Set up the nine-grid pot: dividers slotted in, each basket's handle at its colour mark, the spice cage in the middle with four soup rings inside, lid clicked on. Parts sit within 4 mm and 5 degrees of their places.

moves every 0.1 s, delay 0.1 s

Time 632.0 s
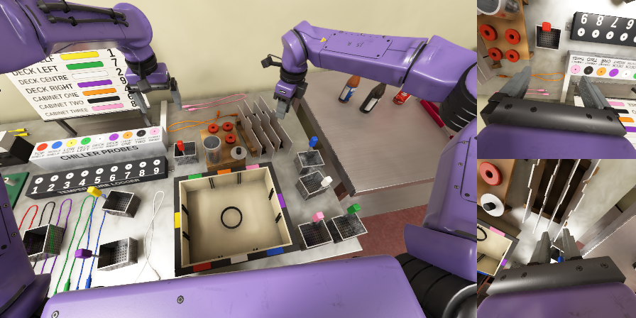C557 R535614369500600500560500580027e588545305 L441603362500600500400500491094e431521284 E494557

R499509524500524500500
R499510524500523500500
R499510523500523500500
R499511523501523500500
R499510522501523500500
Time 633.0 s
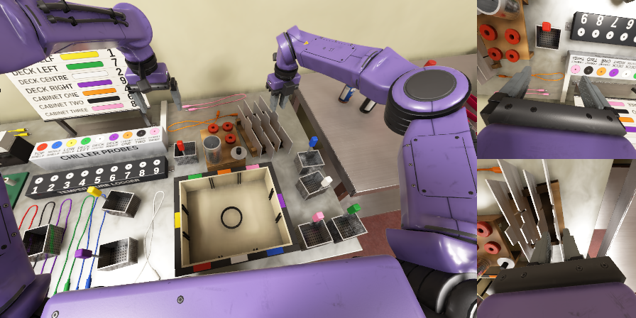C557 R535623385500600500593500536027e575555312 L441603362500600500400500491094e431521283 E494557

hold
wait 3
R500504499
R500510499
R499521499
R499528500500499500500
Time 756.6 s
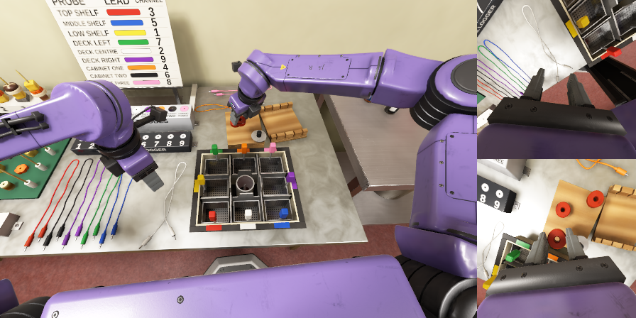C557 R500616359482594528583500555037e585545306 L447604302500600500569499428046e373557263 E494557

R506492434499512500500
R506494433499512500500
R506499433499512500500e507484487
R505504435499512500500
R505515442499511499500
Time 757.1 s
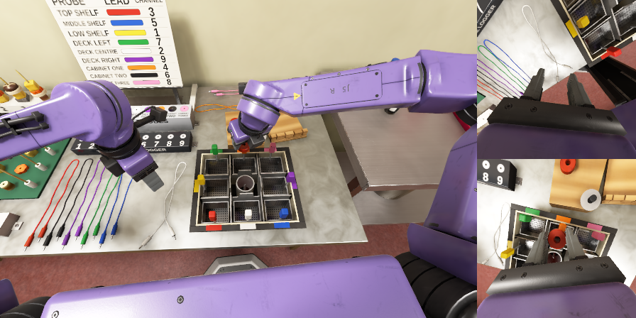C557 R503612330487594531592500539037e590537300 L447603302500600500569499428046e373557263 E494557

R504524453499509500500
R503528470499506500500
R502526485499504500500
R500517496
hold
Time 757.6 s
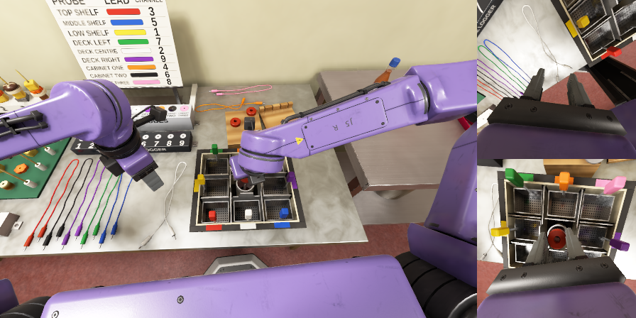C557 R504622315490595531596500529037e586538302 L447603302500600500569500428046e373557263 E494557

hold
hold
hold
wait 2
R501507500
R501515499
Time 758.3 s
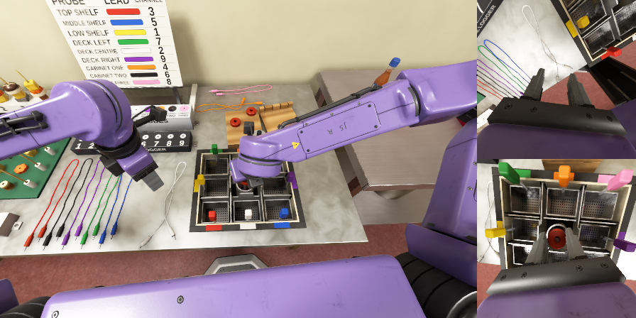C557 R504623315491595531596500529037e586539302 L447603302500600500569500428046e373557263 E494557

R501521499
R500520500
R500513500
hold
hold
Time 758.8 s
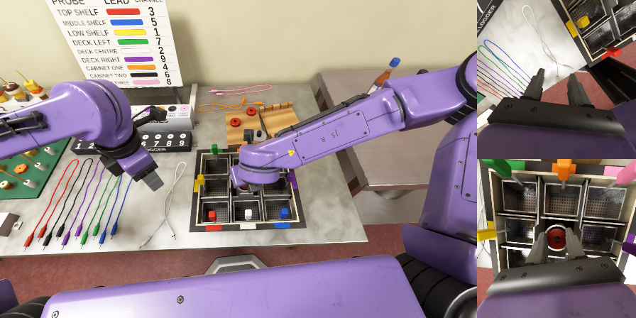C557 R504630314491595531596500529037e584542305 L447603302500600500569500428046e373557263 E494557

hold
R500500500
R500500500500500500510
R500500500500500500508
hold
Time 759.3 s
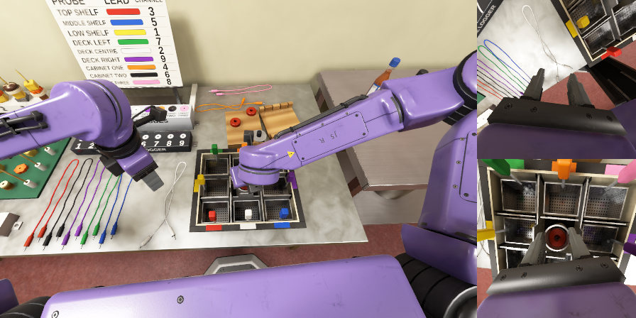C557 R504630314491595531596500529045e584542305 L447603302500600500569500428046e373557263 E494557

hold
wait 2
R500493500500500500505
R500485502
R499473510498500499500
R498466521496499499500
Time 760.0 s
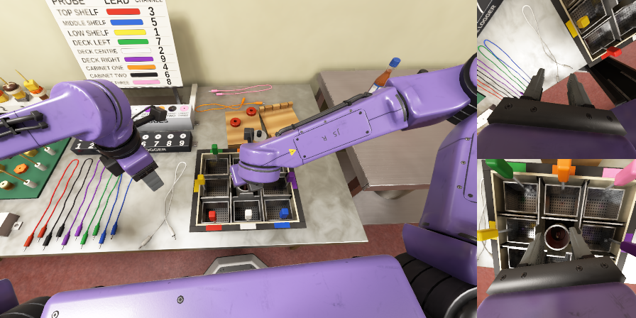C557 R504626315491595531596500529050e586540303 L447603302500600500569500428046e373557263 E494557

R496467536494499498500
R494475547493500498500
R493485555492500497500
R492492558492500498500
R493497560492500498500
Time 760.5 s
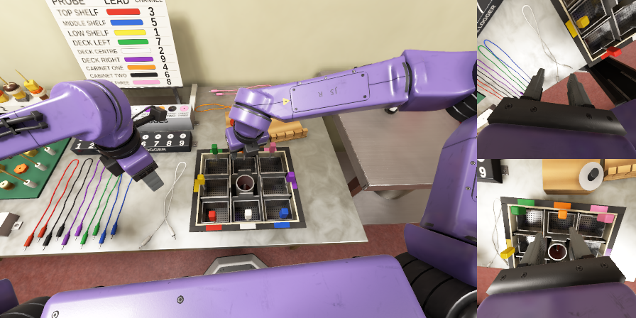C557 R502616335494598520596500529050e583539304 L447603302500600500569500428046e373557263 E494557

R493500560493500498500
R493503560493500497500
R493505560493499498500
R493508560493499498500
R493511559493500498500
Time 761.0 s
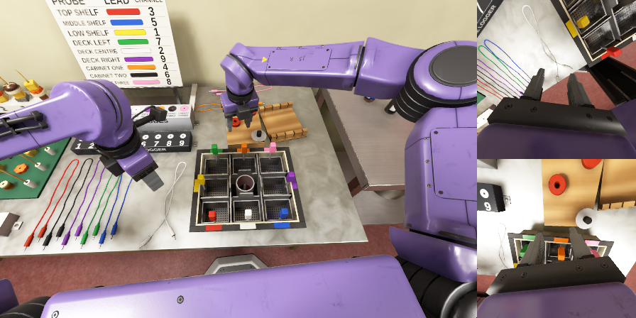C557 R499617361497600508595501530050e569546311 L447603302500600500569500428046e373557263 E494557

R494517554494500497500
R494522546495500498500
R496524530497500498500
R498522516
R500514505500500499500
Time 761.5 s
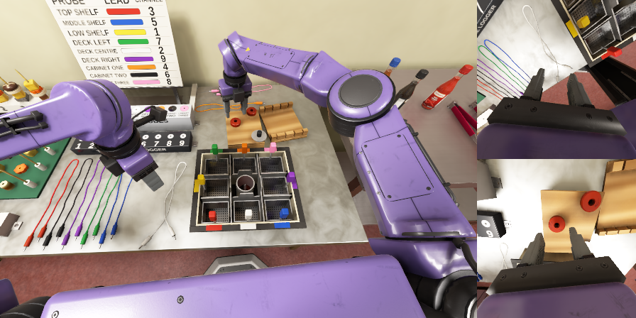C557 R497625378500600499595500530050e549559313 L447603302500600500569500428046e373557263 E494557

R501507502
hold
hold
hold
hold
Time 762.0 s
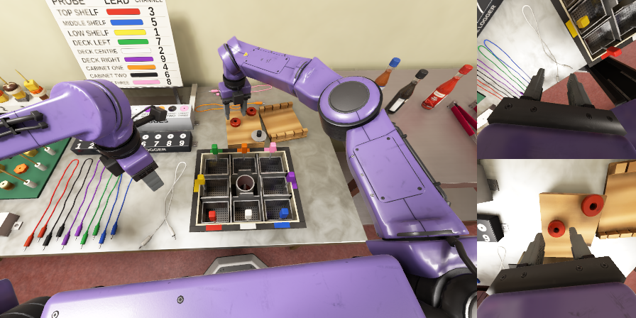C557 R497627379500600500595500530050e548560314 L447603302500600500569500428046e373557263 E494557

hold
R500508500
R500515500
R500522500
R500522500
R500515500
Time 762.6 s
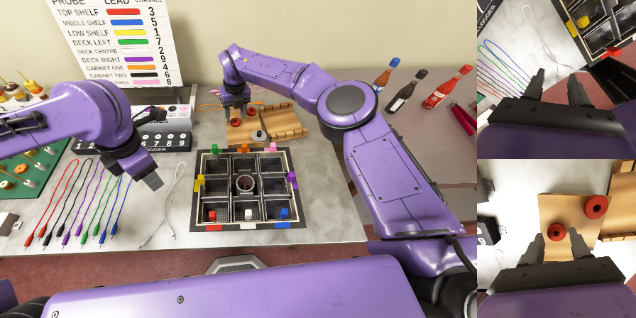C557 R497633379500600500595500530050e548563314 L447603302500600500569500428046e373557263 E494557

R500508499
hold
hold
hold
R500499500500500500485
hold
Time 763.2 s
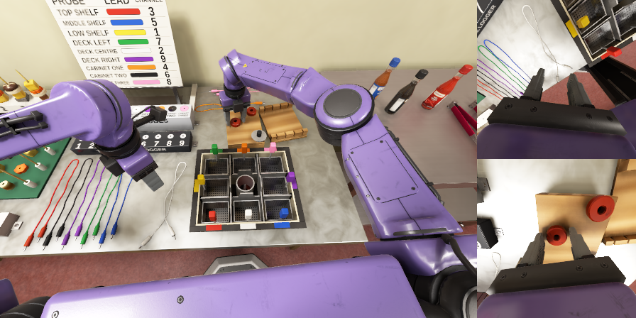C557 R497635379500600500595500530050e548564314 L447603302500600500569500428046e373557263 E494557

R500500500
hold
hold
R500500500500500500497
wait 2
R500492500
R500483498
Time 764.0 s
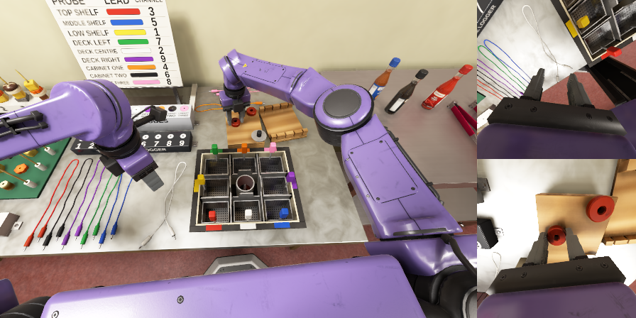C557 R496635379500600500595500530037e547564314 L447603302500600500569500428046e373557263 E494557

R501468490
R503460479
R505458464
R507463452
R508472442
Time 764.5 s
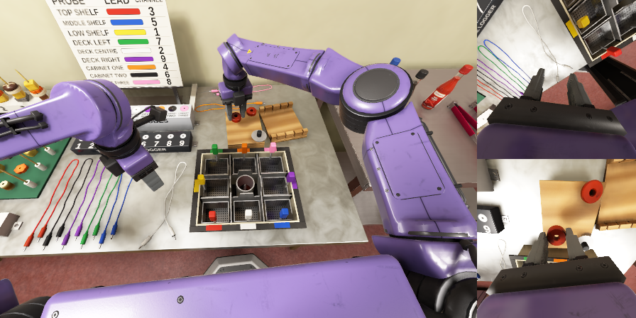C557 R498620369500600501595500530037e559551313 L447603302500600500569499428046e373557263 E494557

R508480438
R508487436
R508491436
R508494435499501500500
R508497435
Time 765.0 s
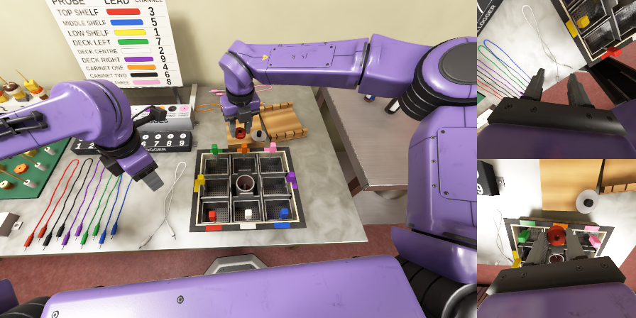C557 R501613342500600501596500530037e576541307 L447603302500600500569499428046e373557263 E494557

R508501435
R509507437e519493490
R507515444
R506524454
R503527471
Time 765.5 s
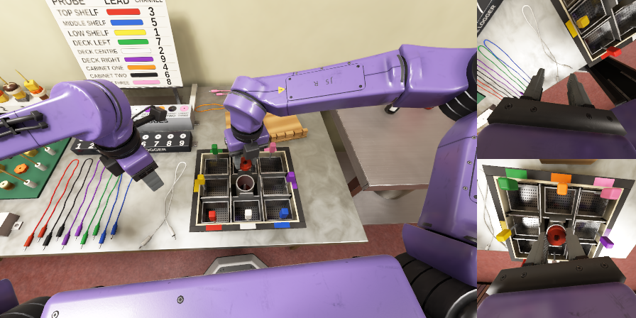C557 R504617317500600501596500529037e584539304 L447603302500600500569500428046e373557263 E494557

R502525486
R501516496
hold
hold
hold
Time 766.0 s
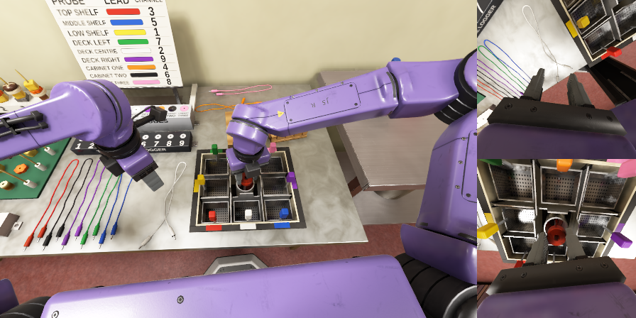C557 R505624313500600500596500529037e584542305 L447603302500600500569500428046e373557263 E494557

hold
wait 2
R500507500
R500515499
R500521499
R500520500
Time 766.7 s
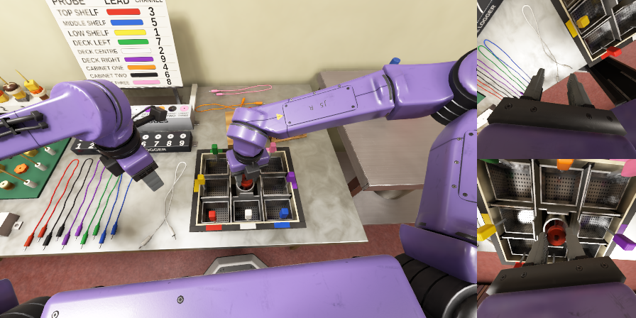C557 R505628313500600500596500529037e583543306 L447603302500600500569500428046e373557263 E494557

R500514500
hold
hold
hold
R500499500500500500507
hold
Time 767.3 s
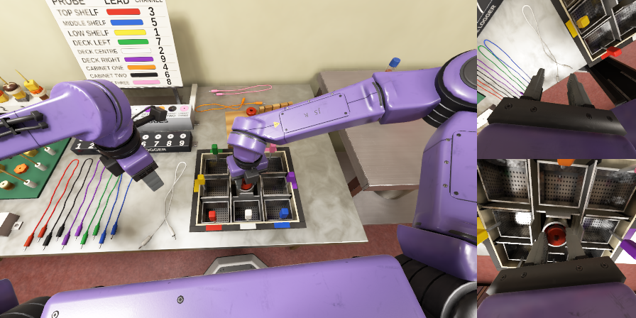C557 R505632313500600500596500529037e582545307 L447603302500600500569500428046e373557263 E494557

hold
R500500500
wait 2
R500491501500500500505
R500481503501500500500
R501468515503500501500
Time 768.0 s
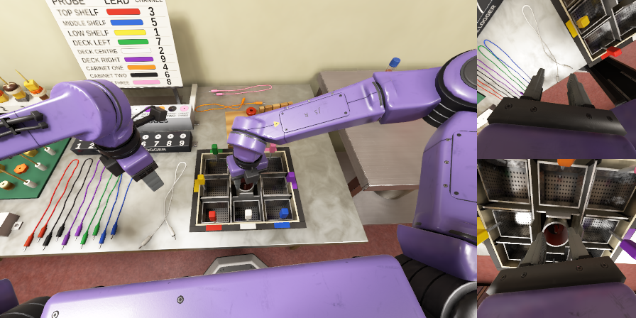C557 R505630313500600500596500529049e583544306 L447603302500600500569500428046e373557263 E494557

R502462530505500502500
R504465548506500502500
R505474560507500502500
R506486568507500502500
R506494571508500502500
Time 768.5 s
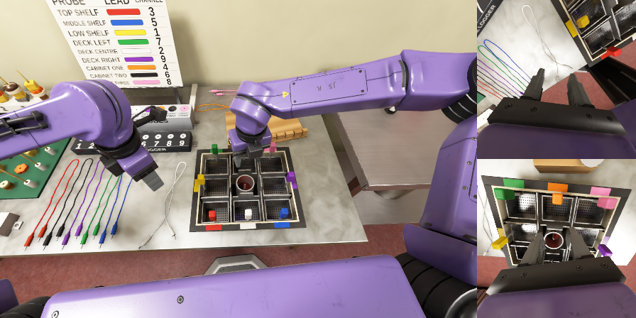C557 R506617330497600508596500529049e585540304 L447603302500600500569500428046e373557263 E494557

R507500572508500502500
R506503571508499502500
R506505571508500502500
R506508571508500502500
R506509572508500503500
